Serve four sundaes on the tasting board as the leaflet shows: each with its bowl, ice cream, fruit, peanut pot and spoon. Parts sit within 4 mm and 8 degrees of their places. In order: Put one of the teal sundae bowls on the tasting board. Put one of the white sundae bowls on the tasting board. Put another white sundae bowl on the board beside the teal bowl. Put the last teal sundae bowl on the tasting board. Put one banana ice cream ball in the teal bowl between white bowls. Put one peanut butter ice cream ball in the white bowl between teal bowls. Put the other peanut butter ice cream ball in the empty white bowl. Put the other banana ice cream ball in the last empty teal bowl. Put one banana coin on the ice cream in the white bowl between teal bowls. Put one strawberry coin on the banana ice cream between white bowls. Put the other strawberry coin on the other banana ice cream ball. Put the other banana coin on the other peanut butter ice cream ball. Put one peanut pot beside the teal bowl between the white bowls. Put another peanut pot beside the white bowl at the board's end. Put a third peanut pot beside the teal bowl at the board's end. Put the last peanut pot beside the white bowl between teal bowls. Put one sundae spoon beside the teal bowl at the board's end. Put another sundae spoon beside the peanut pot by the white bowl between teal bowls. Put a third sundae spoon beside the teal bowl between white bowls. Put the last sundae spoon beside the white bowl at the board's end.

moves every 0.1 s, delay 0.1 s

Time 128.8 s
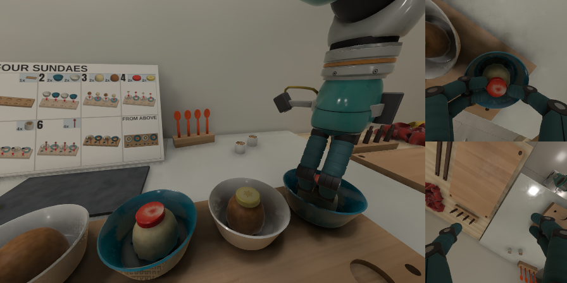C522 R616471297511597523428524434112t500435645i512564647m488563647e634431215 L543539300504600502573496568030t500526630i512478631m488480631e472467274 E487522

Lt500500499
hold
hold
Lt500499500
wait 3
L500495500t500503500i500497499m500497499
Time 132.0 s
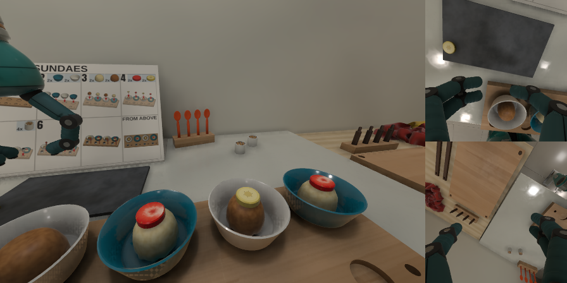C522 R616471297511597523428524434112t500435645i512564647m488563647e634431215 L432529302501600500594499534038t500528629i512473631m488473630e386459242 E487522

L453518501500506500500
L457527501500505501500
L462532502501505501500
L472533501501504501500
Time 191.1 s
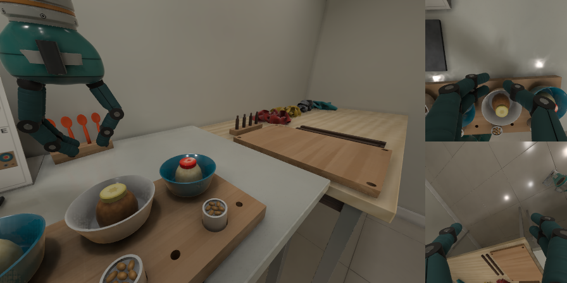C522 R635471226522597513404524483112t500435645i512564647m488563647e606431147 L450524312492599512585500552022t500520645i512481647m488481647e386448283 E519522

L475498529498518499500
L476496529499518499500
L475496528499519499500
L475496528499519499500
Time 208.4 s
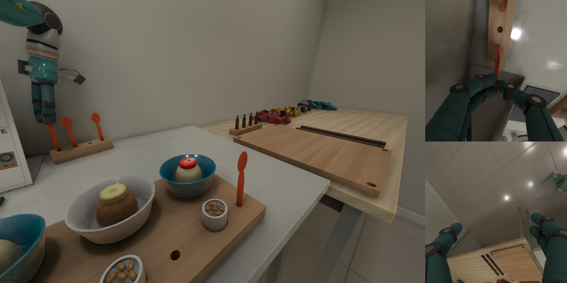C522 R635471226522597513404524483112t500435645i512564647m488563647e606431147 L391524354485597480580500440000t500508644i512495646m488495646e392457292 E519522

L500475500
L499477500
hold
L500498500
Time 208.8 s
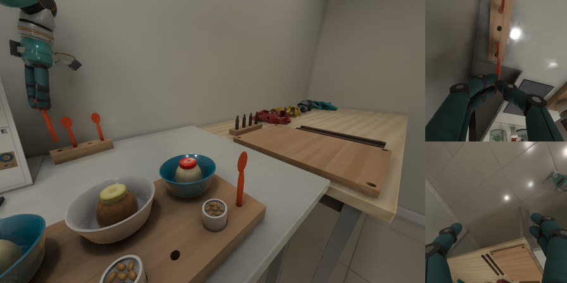C522 R635471226522597513404524483112t500435645i512564647m488563647e606431147 L391516354485597480580500440000t500508644i512495646m488495646e393454292 E519522

hold
hold
L510483493
L521467485500501501500
L529462480501502501500
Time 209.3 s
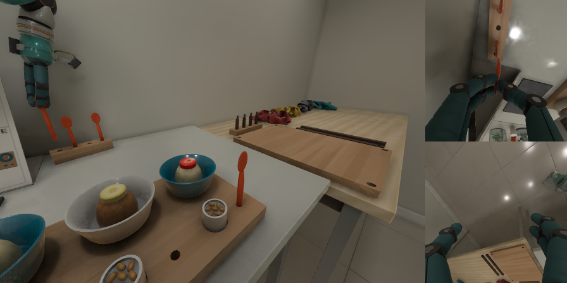C522 R635471226522597513404524483112t500435645i512564647m488563647e606431147 L394511352484597480580500439000t500508644i512495646m488495646e391451289 E519522

L533466477500502500500
L537475474499502500500e495486489
L541484471500502500500e496487491
L544491470500502500500
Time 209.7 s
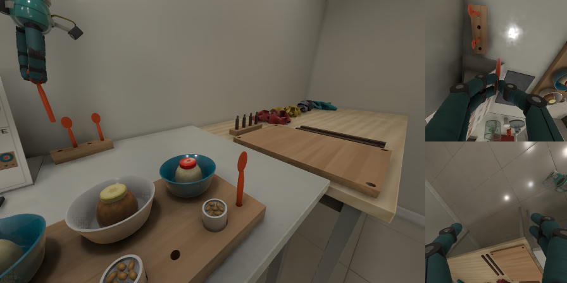C522 R635471226522597513404524483112t500435645i512564647m488563647e606431147 L409498341483597481577502437000t500508644i512495646m488495646e388444284 E519522

L545496469499502500500
L545498469500502500500
L545500469500502500500
L545500469499502500500
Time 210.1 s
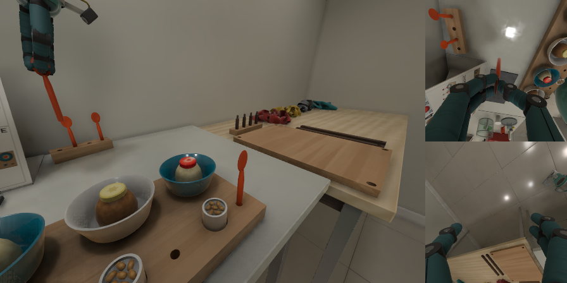C522 R635471226522597513404524483112t500435645i512564647m488563647e606431147 L426495330481597483575503434000t500508644i512495646m488495646e388443283 E519522

L545500469499502500500e513491507
L545500469500502500500
L544500469
L544501469499502500500
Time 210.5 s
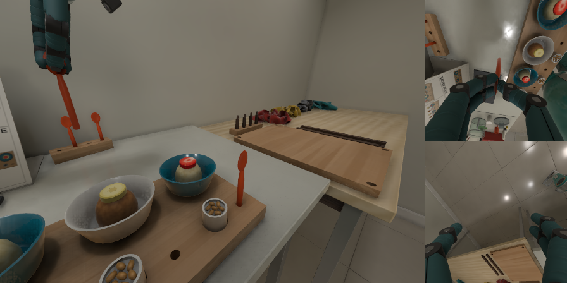C522 R635471226522597513404524483112t500435645i512564647m488563647e606431147 L446495316480597484573504432000t500508644i512495646m488495646e394439286 E519522

L544501469
L544501469500502500500e530488512
L544503469500502499500
L544508469500502500500
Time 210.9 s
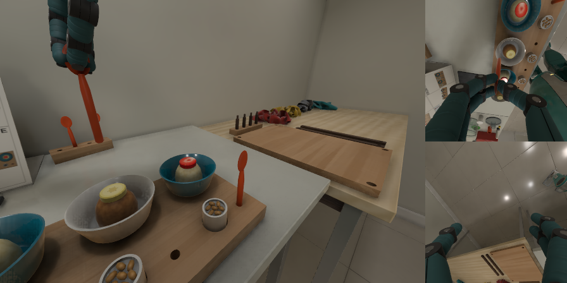C522 R635471226522597513404524483112t500435645i512564647m488563647e606431147 L468496300479597485571505429000t500508644i512495646m488495646e410434294 E519522

L542515471500502500500
L538524474500502500500
L533532477500502500500e538506513
L525535482e532508510
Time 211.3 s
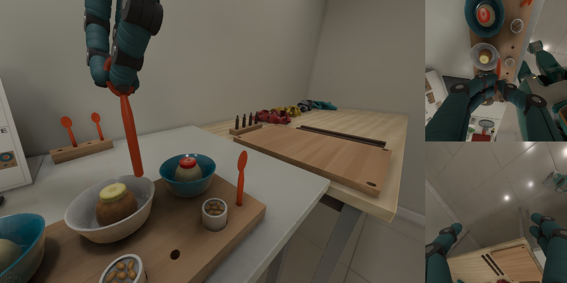C522 R635471226522597513404524483112t500435645i512564647m488563647e606431148 L486504288477596486568506427000t500508644i512495646m488495646e428435300 E519522

L517532488500501499500
L509519494
hold
L500500500
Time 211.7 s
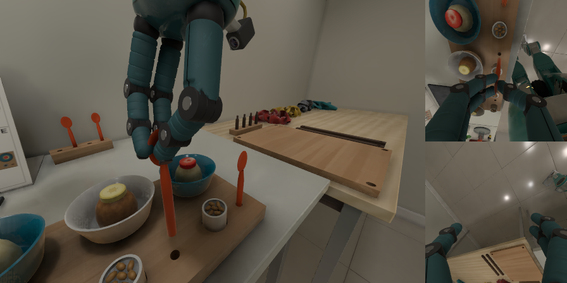C522 R635471226522597513404524483112t500435645i512564647m488563647e606431147 L492515284477596487567506426000t500508644i512495646m488495646e435438303 E519522

hold
L499501500
L499508500502500500500
L498514499503500500500
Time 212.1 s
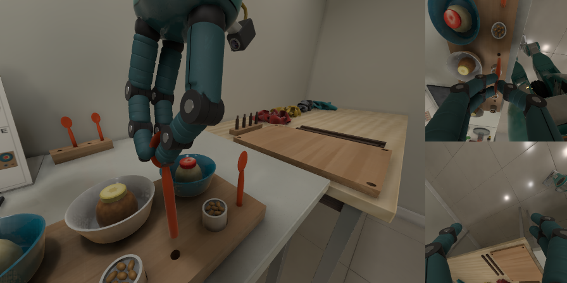C522 R635471226522597513404524483112t500435645i512564647m488563647e606431147 L492516284478597487567506426000t500508644i512495646m488495646e435439303 E519522

L498515499
L499512500
L500509500
L500507500
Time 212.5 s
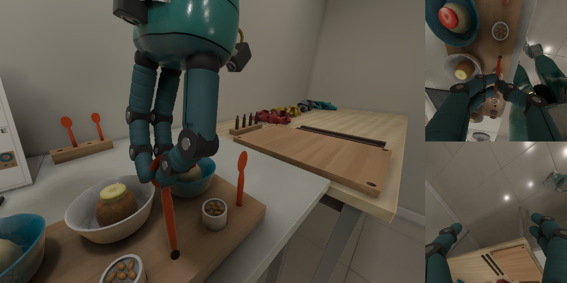C522 R635471226522597513404524483112t500435645i512564647m488563647e606431147 L492522283478597489567507426000t500508644i512495646m488495646e436441304 E519522

L500506500
L500506500
L500506500
L500505500
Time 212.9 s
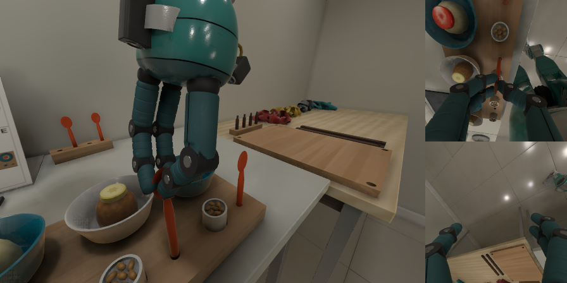C522 R635471226522597513404524483112t500435645i512564647m488563647e606431147 L492524283478597489567507426000t500508644i512495646m488495646e436443304 E519522

hold
L500501500
hold
hold
L500503500500499500500
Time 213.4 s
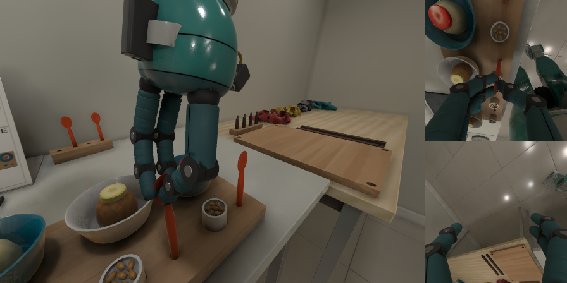C522 R635471226522597513404524483112t500435645i512564647m488563647e606431147 L492526283478597489567507426000t500508644i512495646m488495646e436443305 E519522

L501506500
L501507500
L500506500
L500505500
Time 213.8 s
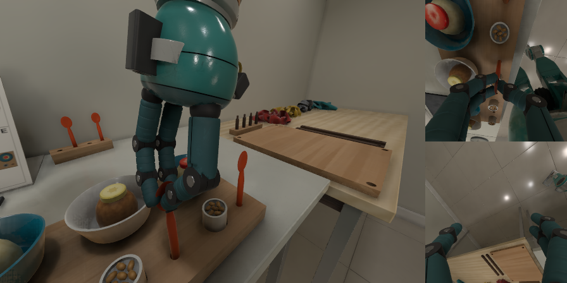C522 R635471226522597513404524483112t500435645i512564647m488563647e606431147 L492529283478597489568507427000t500508644i512495646m488495646e437445305 E519522

L500504500
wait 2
Lt500487494i500511495m500509496
Lt500496498i500504498m500503499
Lt500501500i500499500m500499500
Lt500502500i500498500m500498500
Lt500503500i500497500m500497500
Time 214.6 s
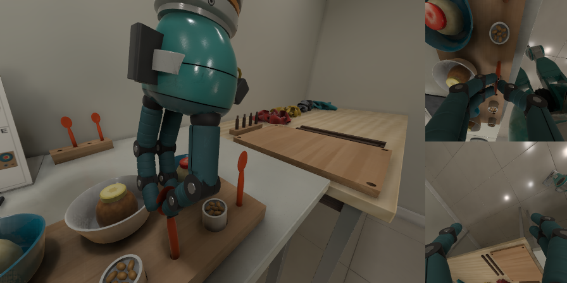C522 R635471226522597513404524483112t500435645i512564647m488563647e606431147 L492529283478597489568507427000t500510645i512493646m488493646e437446306 E519522

Lt500504500i500496500m500496500
Lt500508500i500491500m500492500
Lt500505500
Lt500503501
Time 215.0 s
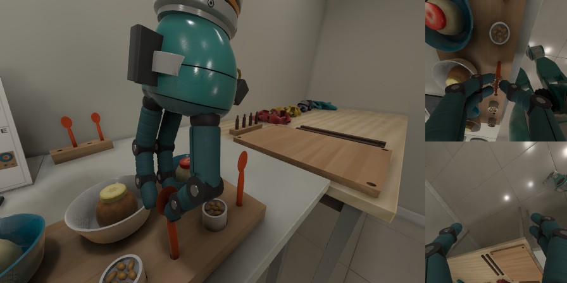C522 R635471226522597513404524483112t500435645i512564647m488563647e606431147 L492530283478597489568507427012t500516645i512486646m488487646e437446306 E519522

Lm500498501
hold
hold
hold
L500494500t500503500i500497500m500497500
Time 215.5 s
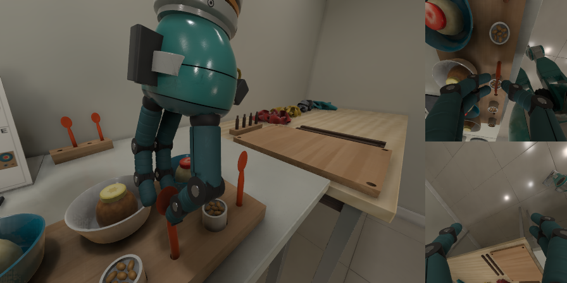C522 R635471226522597513404524483112t500435645i512564647m488563647e606431147 L492530283478597489568507427015t500517646i512484646m488484647e437446306 E519522

L500488500
L499481501t500503500e495486495
L496476503
L485470511501499499500
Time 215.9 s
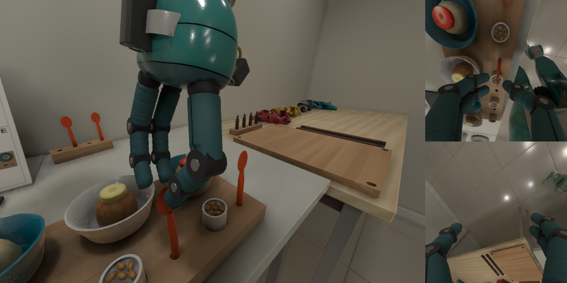C522 R635471226522597513404524483112t500435645i512564647m488563647e606431147 L491523284478597489568507427021t500520646i512481646m488482647e436442304 E519522

L474466520501498498500
L465472527501498497500
L460482531501499497500
L458489534502499498500e454502482
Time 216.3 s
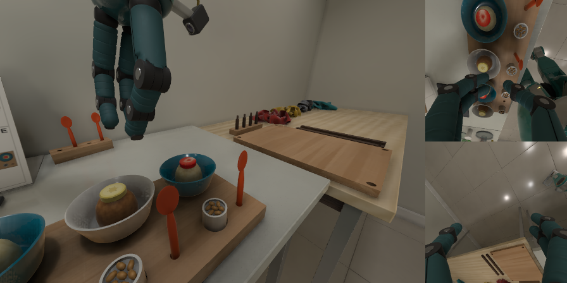C522 R635471226522597513404524483112t500435645i512564647m488563647e606431147 L477510295483598491570505429021t500520646i512481646m488481647e414438298 E519522

L458494534502498498500e458503481
L458497534502498498500e461506481
L457500535502499498500e466509482
L457499535502499497500
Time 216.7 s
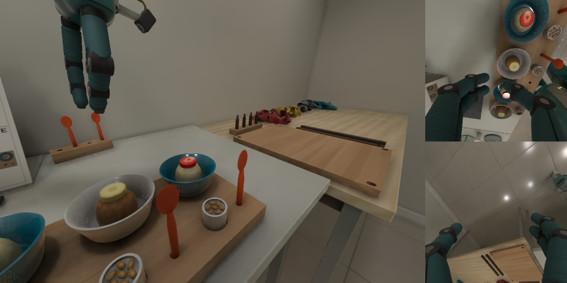C522 R635471226522597513404524483112t500435645i512564647m488563647e606431148 L460508308486599492572504431021t500520646i512481646m488481647e400439291 E519522

L457501534502498498500
L458501535502498498500
L458500535502499498500
L457500534502499498500
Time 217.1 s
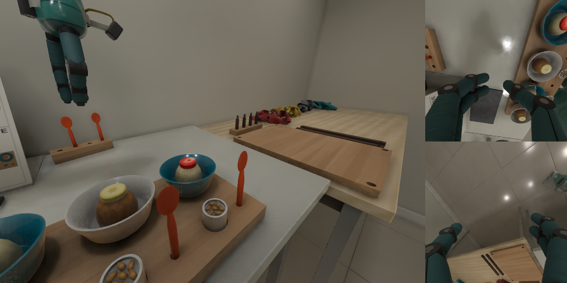C522 R635471226522597513404524483112t500435645i512564647m488563647e606431147 L439508326491599494574503433021t500520646i512481646m488481647e386445282 E519522

L457500534503498498500
L457500535503498498500e494501494
L457500535502498498500
L458502535502498497500
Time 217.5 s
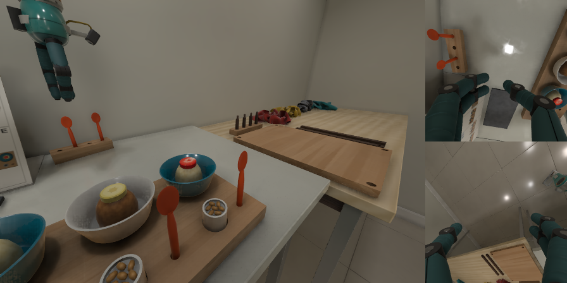C522 R635471226522597513404524483112t500435645i512564647m488563647e606431147 L420508341495600497576502435021t500520646i512481646m488481647e383446280 E519522

L458507534502498497500
L459512533503499498500
L462518531503499498500
L470524525502499499500
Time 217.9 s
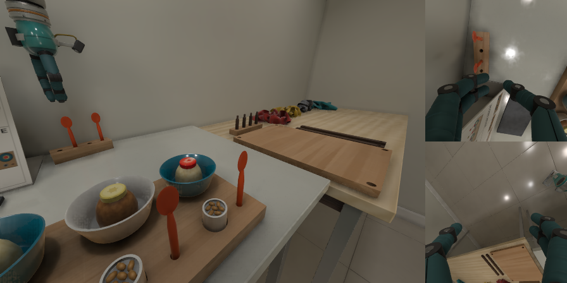C522 R635471226522597513404524483112t500435645i512564647m488563647e606431147 L401513355500600499577500437021t500520646i512481646m488481647e385450283 E519522

L479526518502499499500
L490517509
hold
L501500500
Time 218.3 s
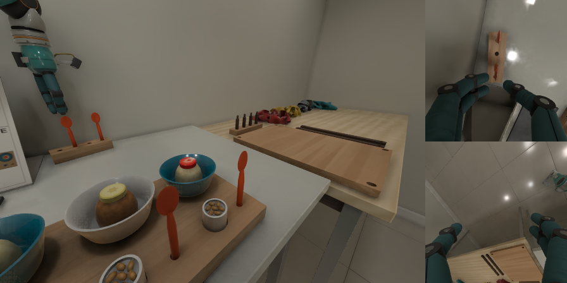C522 R635471226522597513404524483112t500435645i512564647m488563647e606431147 L396521360501600500578500437021t500520646i512481646m488481647e386454286 E519522

hold
L501502500
L501509501500500501500
L501516502
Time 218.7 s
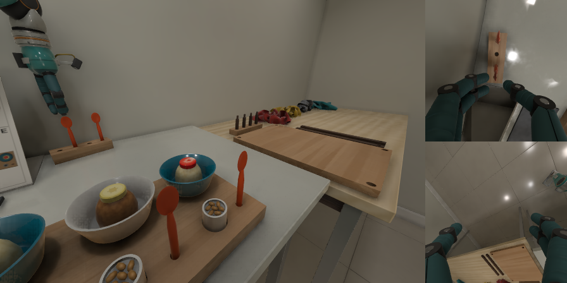C522 R635471226522597513404524483112t500435645i512564647m488563647e606431147 L396522360500600501578500437021t500520646i512481646m488481647e386454286 E519522

L501516502
L501512501
L500510500
L500509500
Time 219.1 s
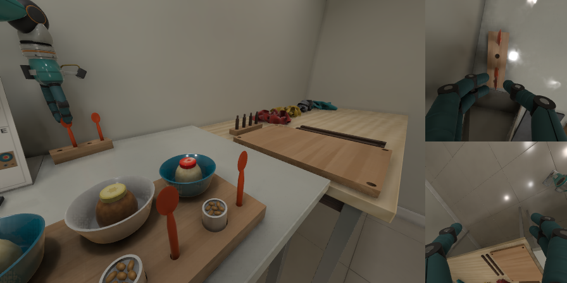C522 R635471226522597513404524483112t500435645i512564647m488563647e606431147 L396528361500600501578501437021t500520646i512481646m488481647e387456287 E519522

hold
L500501500499500500500
L500500500
hold
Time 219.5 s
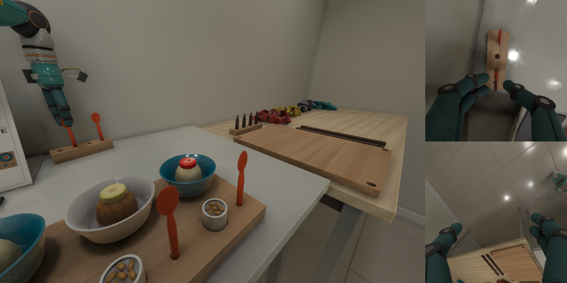C522 R635471226522597513404524483112t500435645i512564647m488563647e606431147 L396529361500600500578500437021t500520646i512481646m488481647e387457288 E519522

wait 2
Lt500495500i500504500m500506500
hold
Lt500495500i500504500
Lt500495500i500504500m500506500
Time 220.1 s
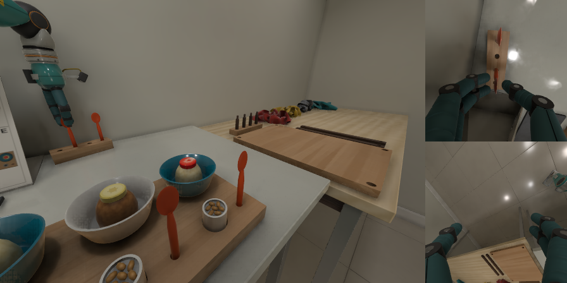C522 R635471226522597513404524483112t500435645i512564647m488563647e606431147 L396529361500600500578500437015t500517646i512483646m488485647e387457288 E519522

Lt500495500i500504500m500506500
Lt500495500i500504500m500506500
Lt500495500i500505500m500506499
Lt500495500i500504500
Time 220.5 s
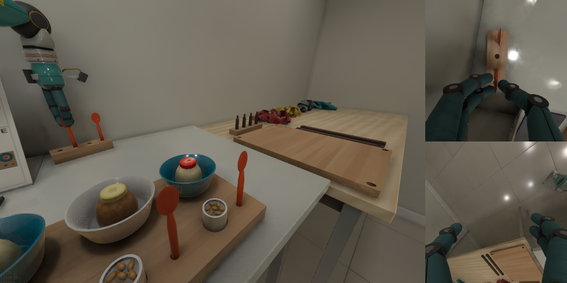C522 R635471226522597513404524483112t500435645i512564647m488563647e606431147 L396529361500600500578500437004t500511646i512487646m488491647e387457288 E519522

Lt500495500i500505500m500503500
L500499500t500499500i500501500m500501500
L500496500t500493496i500505498m500506497
L500490500t500486492i500510495m500512494
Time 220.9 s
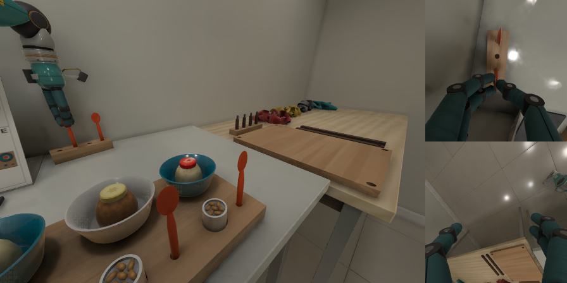C522 R635471226522597513404524483112t500435645i512564647m488563647e606431147 L396529361500600500578500437000t500508646i512490647m488493647e387457288 E519522

L500485500t500481489i500514493m500516492
L500484500
L500481500e501491497
L500474500t500483491e502488498
